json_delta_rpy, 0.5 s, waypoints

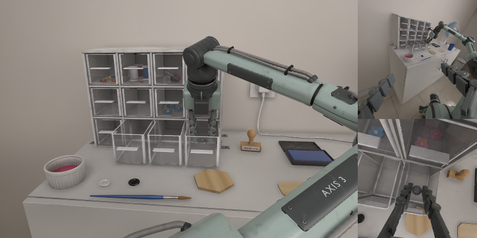R 409 -600 80, 29 -30 -91, -71 -70 0, 27. L 465 37 204, 7 -95 -32, -90 -20 40, 116. Camera -42 -172 339, 75 -58 -33, -62 -79 -2

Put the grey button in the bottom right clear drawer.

{"right": {"position": {"x": 13.4, "y": -13.7, "z": -47.1}, "rotation": {"roll": 0.0, "pitch": -0.1, "yaw": 0.0}, "grip": 0.32}, "left": {"position": {"x": 0.1, "y": -0.1, "z": -0.1}}}
